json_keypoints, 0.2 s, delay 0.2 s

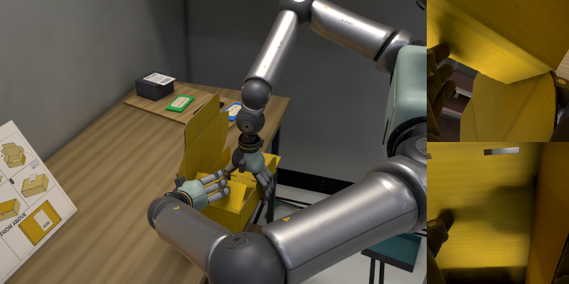R 460 -72 18, 2 0 -100, -100 6 -2, 104, tips 0 -61 145, 23 61 147, 0 61 147, -23 61 146. L 539 66 111, 2 -92 -39, 89 19 -41, 99, tips 0 58 145, 23 -59 147, 0 -58 147, -23 -58 147. Base. Camera 201 864 799, 30 -79 -54, -94 -35 -2
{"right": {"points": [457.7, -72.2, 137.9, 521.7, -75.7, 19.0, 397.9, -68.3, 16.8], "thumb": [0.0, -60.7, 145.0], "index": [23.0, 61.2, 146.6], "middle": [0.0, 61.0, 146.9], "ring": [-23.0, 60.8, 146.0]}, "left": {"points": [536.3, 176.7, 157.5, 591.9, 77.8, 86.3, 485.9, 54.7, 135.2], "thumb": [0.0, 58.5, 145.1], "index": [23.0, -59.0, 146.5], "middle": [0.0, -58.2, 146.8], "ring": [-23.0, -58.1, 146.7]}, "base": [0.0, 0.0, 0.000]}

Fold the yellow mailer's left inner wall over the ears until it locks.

{"right": {"points": [461.3, -73.3, 126.9, 517.6, -76.5, 5.1, 397.6, -69.6, 8.8], "thumb": [0.0, -57.7, 147.0], "index": [23.0, 60.8, 146.5], "middle": [0.0, 60.3, 147.1], "ring": [-23.0, 60.8, 147.0]}, "left": {"points": [514.4, 158.7, 160.3, 592.0, 76.7, 88.7, 482.1, 39.0, 110.3], "thumb": [0.0, 57.2, 145.5], "index": [23.0, -57.1, 147.0], "middle": [0.0, -58.4, 146.8], "ring": [-23.0, -57.7, 146.8]}, "base": [0.1, 0.0, 0.000]}
